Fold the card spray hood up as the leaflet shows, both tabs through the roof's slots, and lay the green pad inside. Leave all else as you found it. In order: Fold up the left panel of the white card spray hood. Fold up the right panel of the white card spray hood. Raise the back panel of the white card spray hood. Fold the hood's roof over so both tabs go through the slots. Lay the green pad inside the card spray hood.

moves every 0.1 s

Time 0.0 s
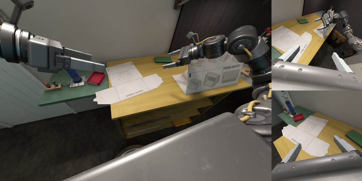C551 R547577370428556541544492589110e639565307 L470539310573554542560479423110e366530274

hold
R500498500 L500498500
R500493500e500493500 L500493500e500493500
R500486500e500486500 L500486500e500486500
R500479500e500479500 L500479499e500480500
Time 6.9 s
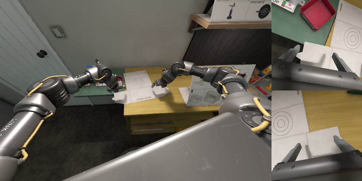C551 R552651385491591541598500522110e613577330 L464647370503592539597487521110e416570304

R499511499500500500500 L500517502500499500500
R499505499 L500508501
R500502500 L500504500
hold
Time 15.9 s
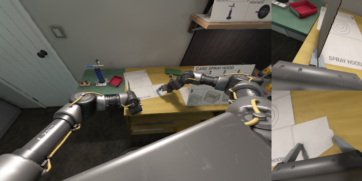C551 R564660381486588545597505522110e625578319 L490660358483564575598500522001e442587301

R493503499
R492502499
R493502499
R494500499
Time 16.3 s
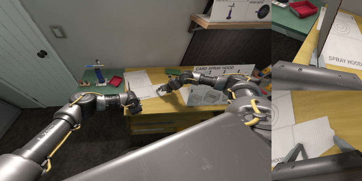C551 R563660381487588546598503521110e624579320 L490660358483564575598500522001e442587301

R494497499
R494492499
R494488499
R492484499
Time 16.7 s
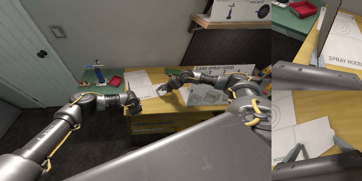C551 R562658380487588545598503521110e624578320 L490660358483564575598501522001e442587301

R491481499
R488476499
R486472498
R480466496499499504500
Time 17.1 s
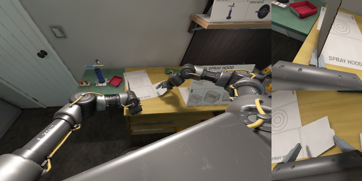C551 R560648380487588546598503521110e624574322 L490660358482564575597501522001e442587301

R475463495498499506500
R469463494497499508500
R465467493497500508500
R460471492497500509500
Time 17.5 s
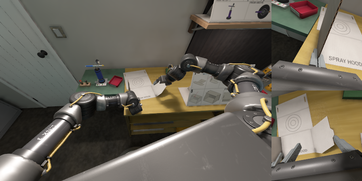C551 R553635379482588544597509522110e621570327 L490660358482564575597501522001e442587301

R456476491497499509500e482492517
R453482490497499511500e484491515
R452488491497499512500
R452494490497500513500
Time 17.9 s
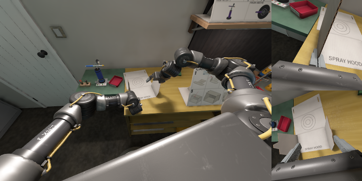C551 R534625374470586542595522521110e613567333 L490660358483564575598500522001e442587301

R452499491497500514500
R456505491497500514500
R461510492497500513500
R470511494497500511500
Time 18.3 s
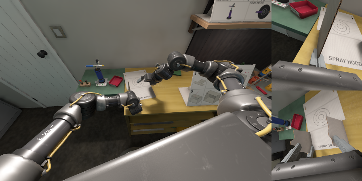C551 R516626370456581538590540520110e608573335 L490660358483564575598500522001e442587301

R477507496498500508500
R484498499499499505500
R490490503499499502483
R501489516499499502500
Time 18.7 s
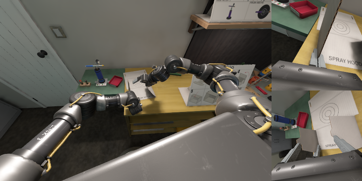C551 R509626369449578537586547520110e605576336 L490660358483564575597500522001e442587301

R511493527498499502465 L501505500
R519496537497499502500 L501504500
R522496541497499502469 L501502500
R522496540497499502500 L501500498501501500500
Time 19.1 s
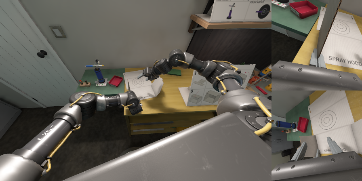C551 R515623381447578533585550519061e608573335 L490659358482563575597500522001e442587301

R522498537497499503483 L502500495503501500500
R522502532497499503500 L502499491505500501500
R523507527498499503487 L503499487506500501500
R521512523498499503500 L504499484506500502500
